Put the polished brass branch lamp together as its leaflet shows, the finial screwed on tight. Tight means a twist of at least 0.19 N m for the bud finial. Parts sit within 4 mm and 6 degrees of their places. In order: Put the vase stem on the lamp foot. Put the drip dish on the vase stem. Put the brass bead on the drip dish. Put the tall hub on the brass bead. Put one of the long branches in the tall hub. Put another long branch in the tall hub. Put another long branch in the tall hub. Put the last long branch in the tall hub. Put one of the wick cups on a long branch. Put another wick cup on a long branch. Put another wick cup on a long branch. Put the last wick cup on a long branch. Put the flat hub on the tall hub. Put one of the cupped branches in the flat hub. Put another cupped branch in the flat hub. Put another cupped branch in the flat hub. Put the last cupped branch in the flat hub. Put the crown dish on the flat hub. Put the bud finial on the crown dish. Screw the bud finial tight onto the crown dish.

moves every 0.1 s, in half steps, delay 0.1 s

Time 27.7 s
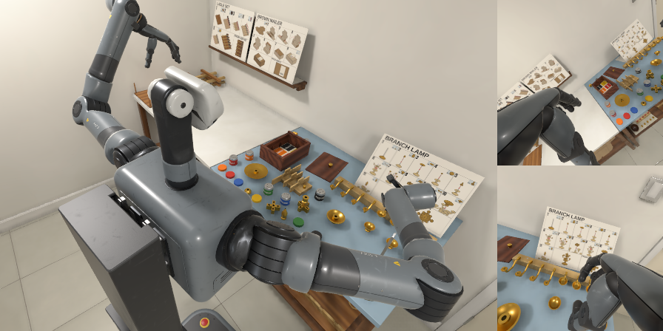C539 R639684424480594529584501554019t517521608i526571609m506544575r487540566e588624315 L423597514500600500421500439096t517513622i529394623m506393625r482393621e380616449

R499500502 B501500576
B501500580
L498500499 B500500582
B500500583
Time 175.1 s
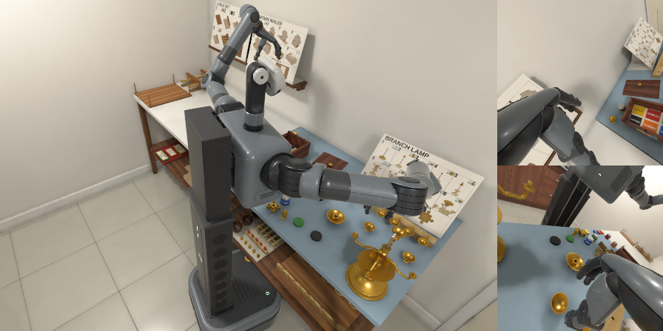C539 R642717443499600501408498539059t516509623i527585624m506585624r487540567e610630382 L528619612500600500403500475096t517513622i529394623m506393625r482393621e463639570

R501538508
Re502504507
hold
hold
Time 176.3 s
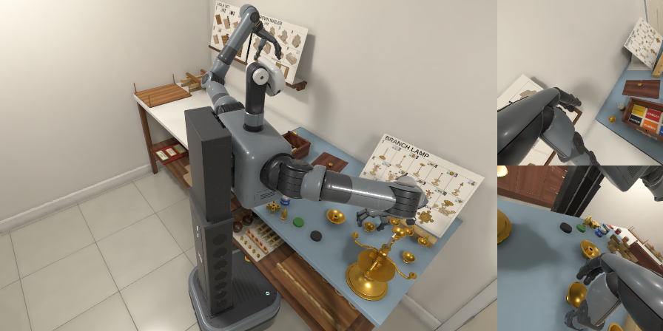C539 R640735442500600500407500536059t516509623i527585624m506585624r487540567e612639387 L528619612500600500403500475096t517513622i529394623m506393625r482393621e463639570

R500500500
Rt500506500i499494500m500495500
hold
Rt500506500i499495500m500495500
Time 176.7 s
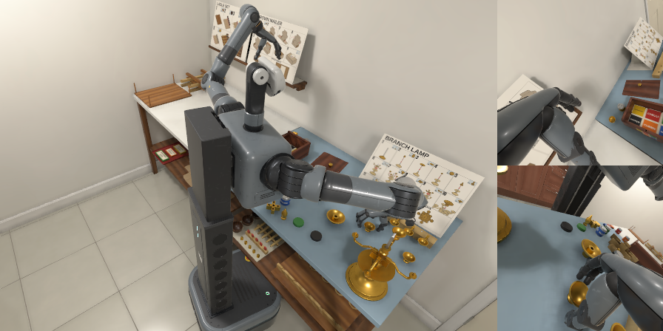C539 R640736442500600500407500536057t517510623i527583624m506584624r487540567e612639387 L528619612500600500403500475096t517513622i529394623m506393625r482393621e463639570

Rt500504500i500495500m500495500
Rt500504500i500495500m500495500
Rt500504500i500496500m500495500
Ri500496500m500495500
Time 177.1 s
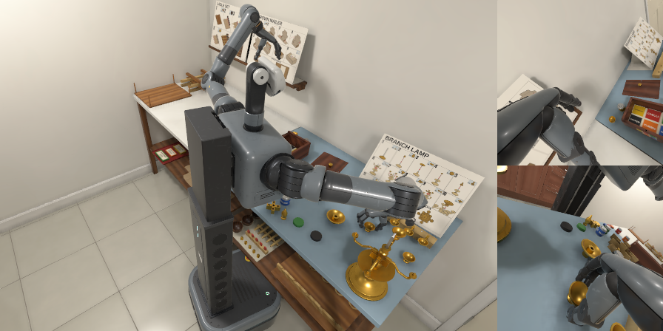C539 R640736442500600500407500536043t517516623i526576624m506577624r487540567e612639387 L528619612500600500403500475096t517513622i529394623m506393625r482393621e463639570

Rt500504500i500496500m500495500
Ri500496500m500495500
Rt500504500i500496500m500495500
Rt500499500i500496500m500495500
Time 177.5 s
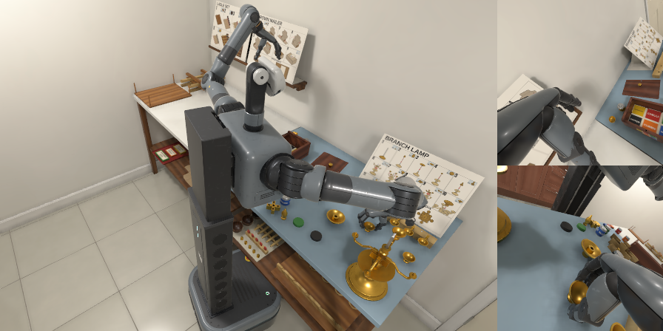C539 R640736442500600500407500536034t517520623i526571624m506570625r487540567e612639387 L528619612500600500403500475096t517513622i529394623m506393625r482393621e463639570

Rt501506499i500498500m500498499
Rt502519496i500494498m500493497r500500497
Rt503531491i499488497m500489495
Rt502529490i499487496m500486494r500500497
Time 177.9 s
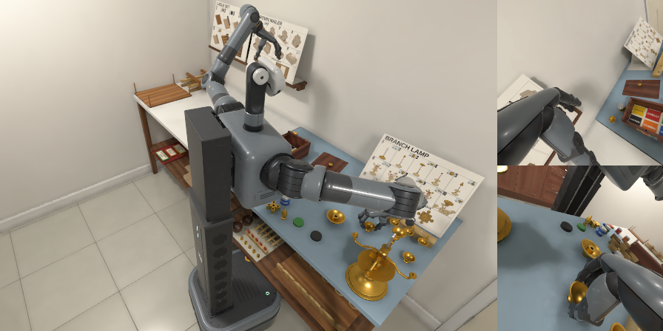C539 R640736442500600500407500536028t517524623i525568624m506568624r487540566e612639387 L528619612500600500403500475096t517513622i529394623m506393625r482393621e463639570

Rt501519493i499486496m500486495r500500497
Rt500516494m500484494r500500497
Rt500517494m500484494r500500497
Rt501519493r500500497
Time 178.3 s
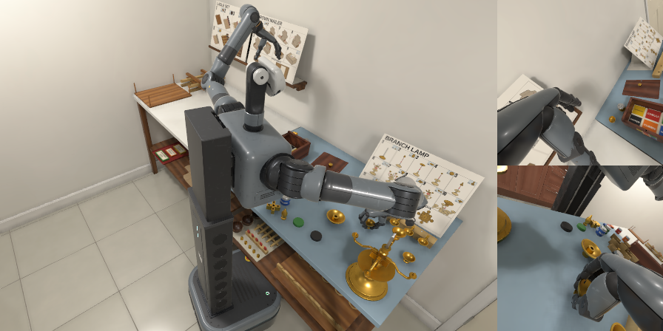C539 R640736442500600500407500536009t518535621i525560622m506563623r487540562e612639387 L528619612500600500403500475096t517513622i529394623m506393625r482393621e463639570

R500490500i499492498
R498474499r500501498
R500460500
R500456500
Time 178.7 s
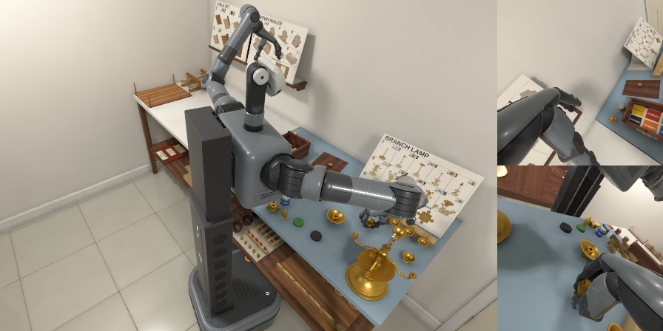C539 R640734442500600500407500536010t518535621i525560623m506562623r487541559e612638386 L528619612500600500403500475096t517513622i529394623m506393625r482393621e463639570

R489440489500508500500t501520492r500501499e488460467
R472416465500520500500e469438430
R455400444500530497500e445430398
R440400430498534499500e422436385
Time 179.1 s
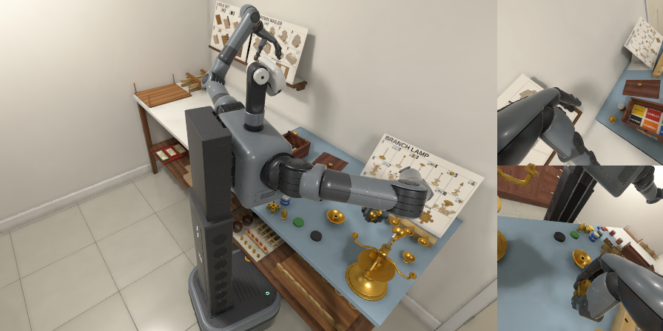C539 R638721439500600500409500542010t517535621i525560623m506562623r487542557e608629377 L528619613500600500403500475096t517513622i529394623m506393625r482393621e463639570

R432406421500536500500e403452383
R428410420499536502500e387466388
R429414422499534502500
R431422426499532502500t500519493m500485493r500501499
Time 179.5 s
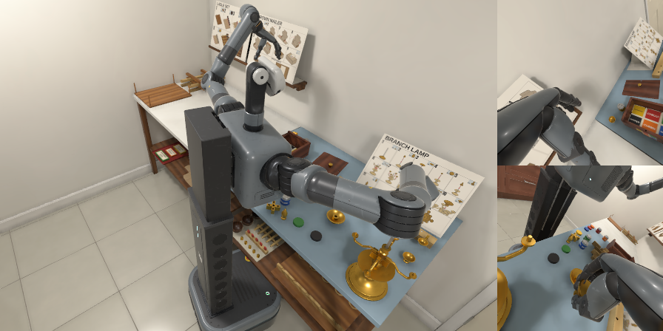C539 R626702425502600499422502562010t517535621i525560623m506562623r487542557e587618353 L528619612500600500403500475096t517513622i529394623m506393625r482393621e463639570

R438446433499524502500
R451482446499512502500
R472502465
R491506485
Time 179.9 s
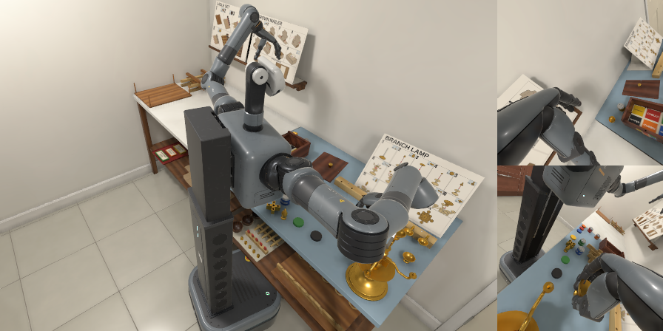C539 R610688409503600498436503577010t517535621i525559623m506563623r486543556e563618339 L528619612500600500403500476096t517513622i529394623m506393625r482393621e463639570

R500502497499500502500
hold
hold
hold
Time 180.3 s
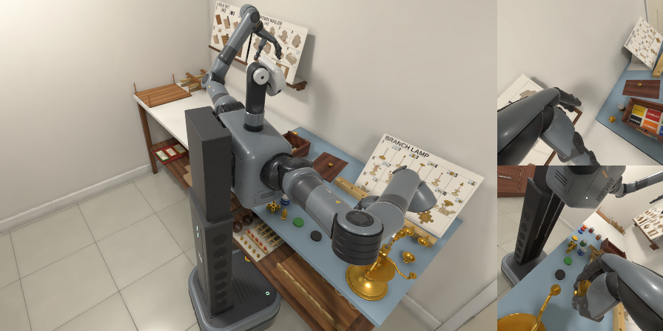C539 R609689408502600498436503577010t517535621i525559623m506563623r486543556e561618339 L528619612500600500403500475096t517513622i529394623m506393625r482393621e463639570

hold
R501500498
hold
hold
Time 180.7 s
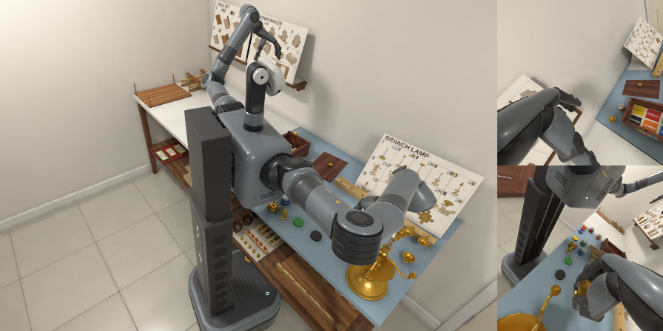C539 R609689407502600498436503577010t517535621i525559623m506563623r486543556e561618339 L528619612500600500403500475096t517513622i529394623m506393625r482393621e463639570

hold
R480504480510500497500
R464510464521500493500
R463514463521500493500
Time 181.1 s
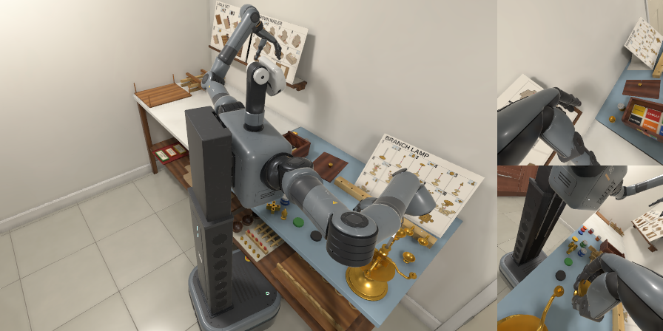C539 R607690405503600502436500577010t517535621i525559623m506563624r486543556e558619338 L528619612500600500403500475096t517513622i529394623m506393625r482393621e463639570

R471516472515500497500e447514489
R486514486508500499500t500519493m500484492
R498510496
R502508501
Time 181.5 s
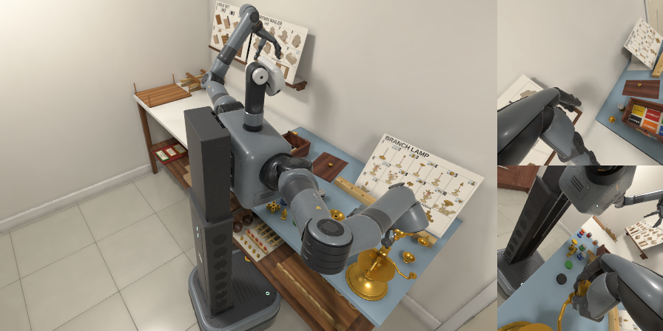C539 R601693400507599512436495577010t516535621i525559623m506563623r486543556e545621335 L528619612500600500403500476096t517513622i529394623m506393625r482393621e463639570

R500506500
hold
hold
hold
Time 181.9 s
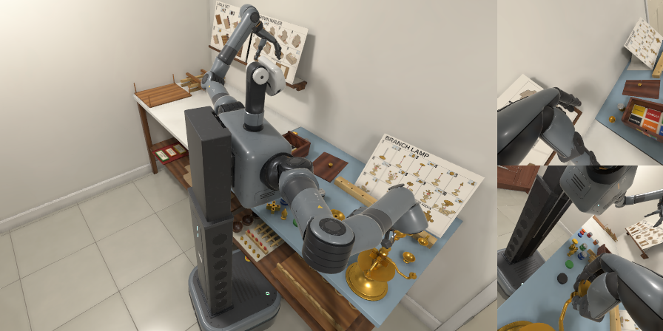C539 R601694400506599512436495577010t516535621i525559623m506563623r486543556e546621335 L528619612500600500403500475096t517513622i529394623m506393625r482393621e463639570

hold
hold
hold
R500504500
R500508500
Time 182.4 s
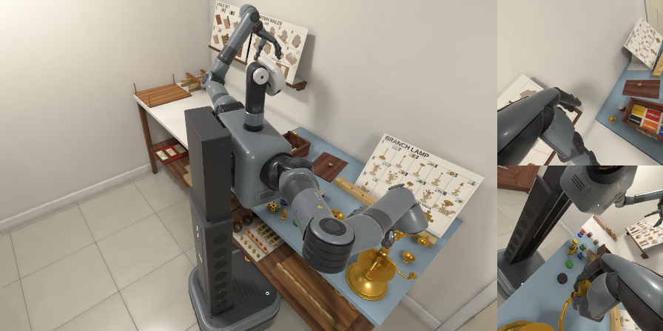C539 R602694400506599512436495577010t516535621i525559623m506563623r486543556e546621335 L528619612500600500403500475096t517513622i529394623m506393625r482393621e463639570

R500510500
R501508498
R501504498
hold
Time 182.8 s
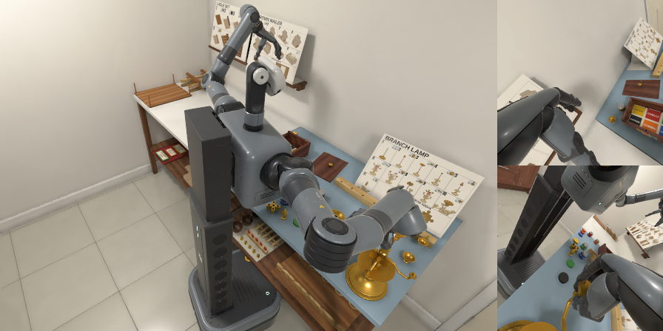C539 R602696400506599512436495577010t516535621i525559623m506563623r486543556e547621335 L528619612500600500403500475096t517513622i529394623m506393625r482393621e463639570

R500500500
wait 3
Rt500510497i500496499m500491496
Rt500501500i500499500m500499500
Rt500499500i500501500m500501500
Rt500499500i500502500m500501500
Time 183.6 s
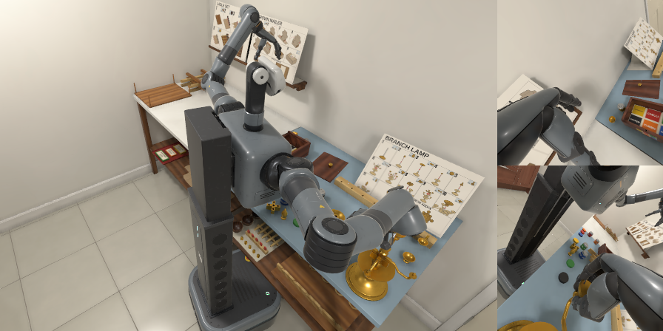C539 R602696400506599512436495577011t516534622i525559623m506563624r486543556e547621335 L528619612500600500403500475096t517513622i529394623m506393625r482393621e463639570

Rt500499500i500502500m500502500
Rt500498500i500503500m500502500
Rt500489501i501510501m500509500r500498504
Rt501483501i502516501m500514500r500497506
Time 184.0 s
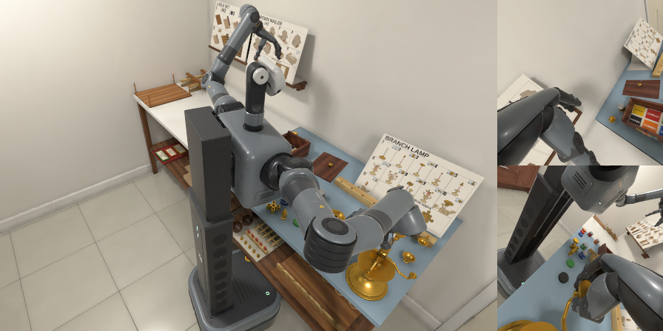C539 R602696400506599512436495577016t516532622i525562623m506566624r486543556e547621335 L528619612500600500403500475096t517513622i529394623m506393625r482393621e463639570

Rt501483501i502516501m500514500r500498507
Ri501511501r500499506
Rt500494501
Rr500500502
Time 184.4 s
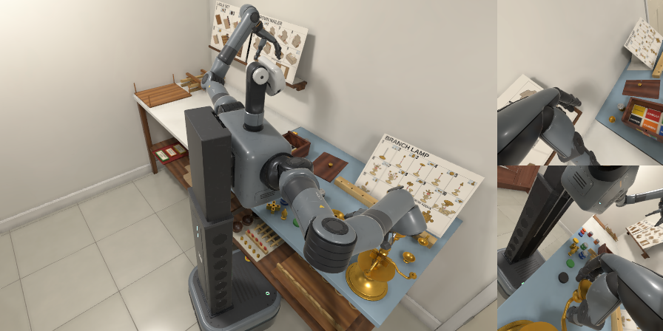C539 R602696400506599512436495577048t517515623i526579624m506580624r487540563e547621336 L528619612500600500403500475096t517513622i529394623m506393625r482393621e463639570

Ri500501500r500500501
hold
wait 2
R500480500
R500460500t500498500i500503500m500503500
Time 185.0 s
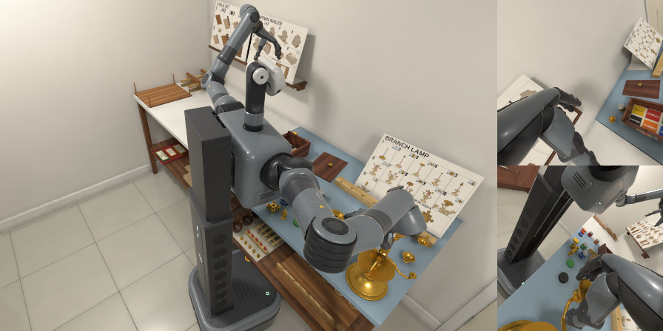C539 R602696400506599512436495577055t516511624i527582625m506582624r487540566e547621336 L528619612500600500403500475096t517513622i529394623m506393625r482393621e463639570

R500452500
R508452503i500502500
R550448511
R596448520500504500500
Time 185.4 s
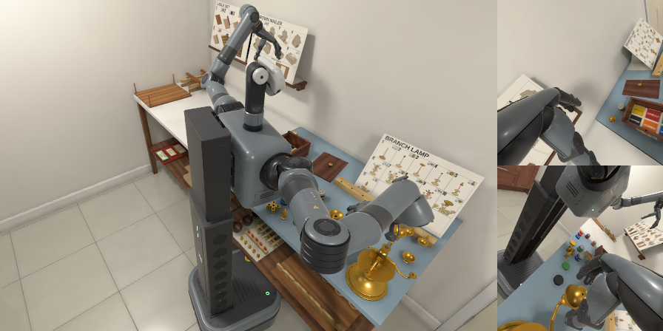C539 R603685401506599512436495577059t516509624i527585625m506585624r487540566e544621335 L528619612500600500403500476096t517513622i529394623m506393625r482393621e463639570

R625464525499520502500
R635484525496536502500
R633512518495548503500
R628538512495556503500
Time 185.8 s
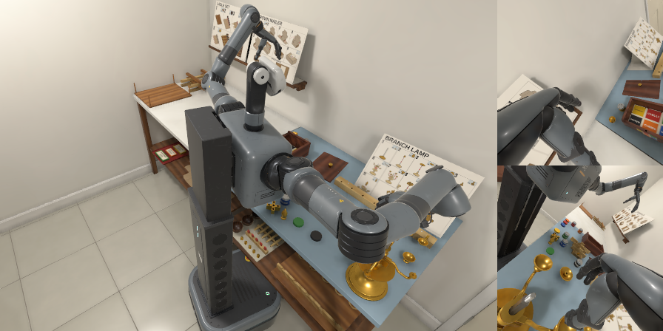C539 R627679405507599510447495585059t516509624i527585625m506585624r487540566e564618340 L528619612500600500403500475096t517513622i529394623m506393625r482393621e463639570

R620568503495558503500
R609590497495558503500
R597604493495560503500
R587612490496558505500e556516539
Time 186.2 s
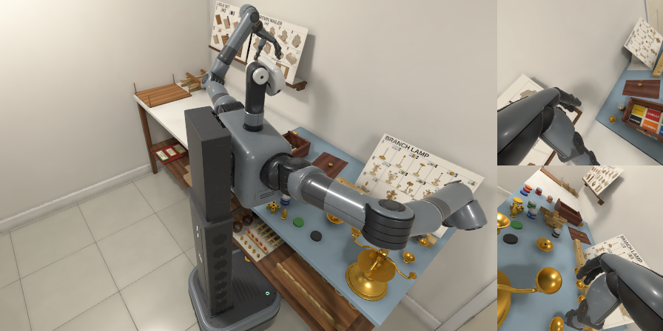C539 R653691406504600503486497599059t516509624i527585625m506585624r487540566e580618348 L528619612500600500403500475096t517513622i529394623m506393625r482393621e463639570

R571614490498556503500e553520539
R556610490499550502500e544526535
R535600492499536502500
R519580495498522499500
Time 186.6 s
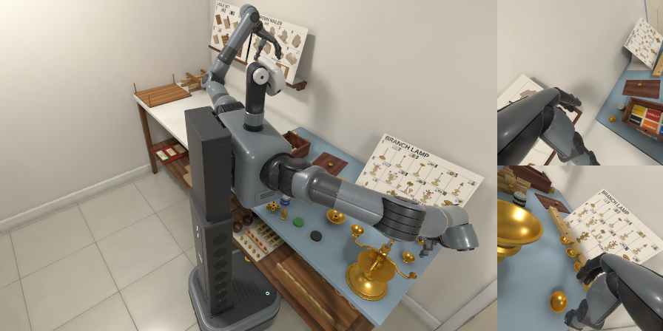C539 R669718404500600500529500596059t516509624i527585625m506585624r487540566e592623356 L528619612500600500403500475096t517513622i529394623m506393625r482393621e463639570

R507546495498512499500
hold
hold
hold
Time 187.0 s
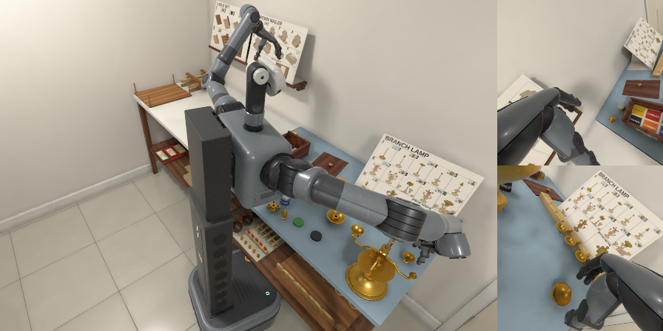C539 R671726404500600500536500593059t516509624i527585625m506585624r487540566e596627359 L528619612500600500403500475096t517513622i529394623m506393625r482393621e463639570

R488518506e496512492
R477534513e496514492
R480536510e498512496
R488530506
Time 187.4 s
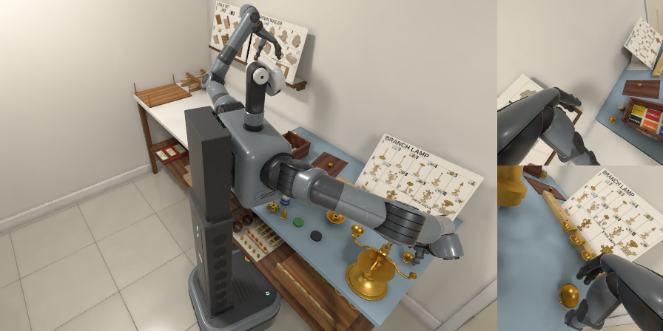C539 R668730405500600500536500593059t516509624i527585625m506585624r487540566e596629358 L528619612500600500403500476096t517513622i529394623m506393625r482393621e463639570

R493530502
R499526502
R500516500
hold
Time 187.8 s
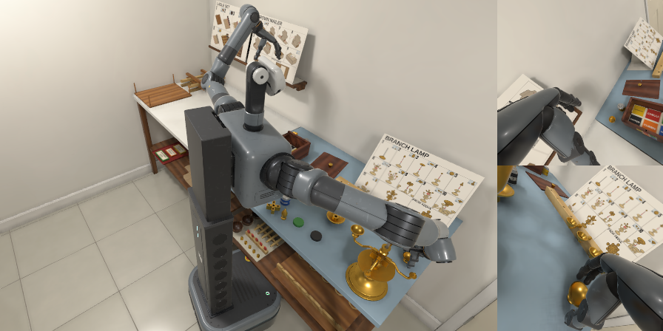C539 R667736406500600500536500593059t516509624i527585625m506585624r487540566e597632359 L528619612500600500403500475096t517513622i529394623m506393625r482393621e463639570

R498500499
Rt500503500i500498500m500497500
Rt500505500i500495500m500495501
Rm500495500
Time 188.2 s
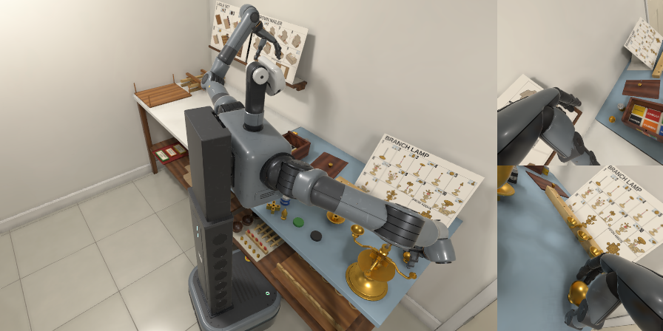C539 R667736406500600500536500593059t516509624i527585625m506585624r487540566e597632359 L528619612500600500403500475096t517513622i529394623m506393625r482393621e463639570

Rt500504500i500495500m500495500
R500500500t500504500i500495500m500495500
Ri500495500m500495500
Rt500504500i500495500m500495500
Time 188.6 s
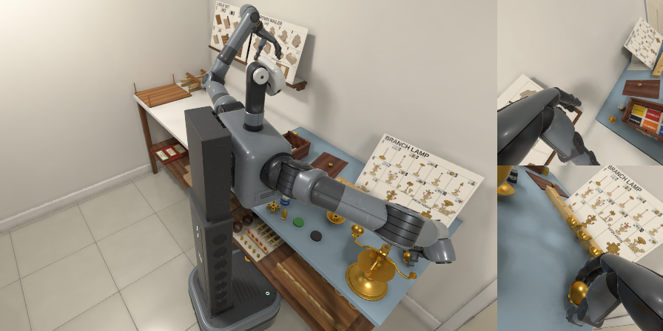C539 R667736406500600500536500593045t517516624i526577625m506577625r487540566e597632359 L528619612500600500403500475096t517513622i529394623m506393625r482393621e463639570

Rt500504500i499495500m500495500
Rt500504500i499495500m500495500
Rt500504500i499494500m500495500
Rt500505500i499494500m500495500
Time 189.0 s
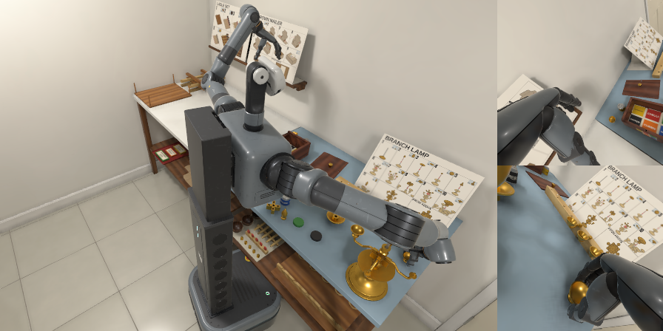C539 R667736406500600500536500593035t517520624i526572625m506571625r487540566e597632359 L528619612500600500403500475096t517513622i529394623m506393625r482393621e463639570

Rt500501500i500499500m500495500
Rt501506499i500496499m500498499
Rt502519495i499491497m500493497r500501498
Rt503530491i499485496m500488495r500500497
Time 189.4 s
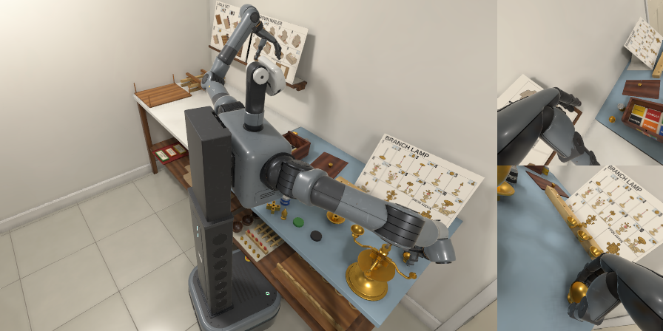C539 R667736406500600500536500593029t517522624i525568625m506567624r487540566e597632359 L528619612500600500403500475096t517513622i529394623m506393625r482393621e463639570

Rt503530490i499484495m500487495r500500497
Ri499482495m500489496r500500497
Rr500500497
Ri499482495r500500497
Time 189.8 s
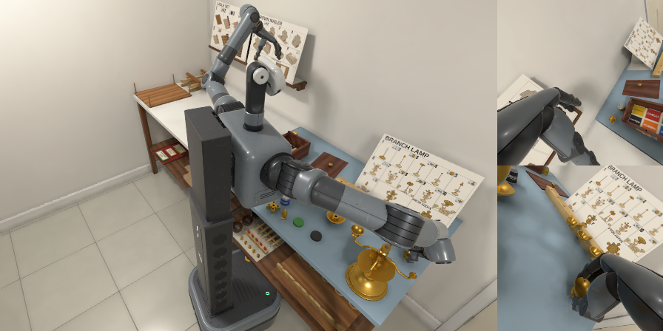C539 R667736406500600500536500593011t517534621i525564624m506559622r487540563e597632359 L528619612500600500403500475096t517513622i529394623m506393625r482393621e463639570

Rr500500497
hold
Rr500501498
hold
hold
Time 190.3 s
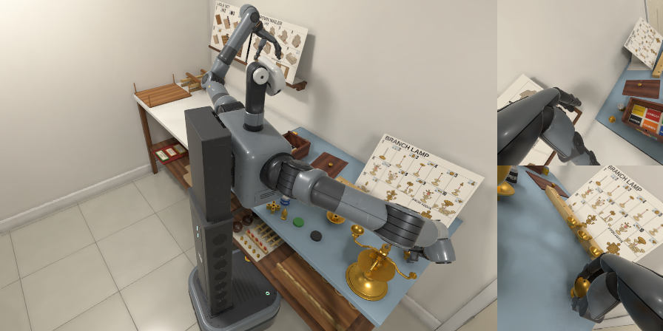C539 R667736406500600500536500593011t517533621i525564624m506558622r487541558e597632359 L528619612500600500403500475096t517513622i529394623m506393625r482393621e463639570

R502498501r500501499
hold
hold
hold
R499482502
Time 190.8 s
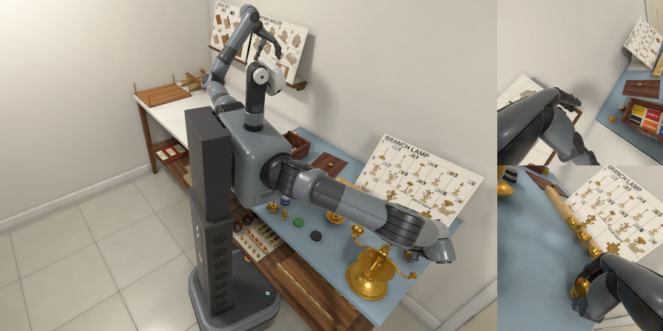C539 R667736406500600500536500593011t516533621i525564624m506558622r487542557e597632359 L528619612500600500403500475096t517513622i529394623m506393625r482393621e463639570

R497464500
R498456499
R497450498500496500500
R483424486502480501500
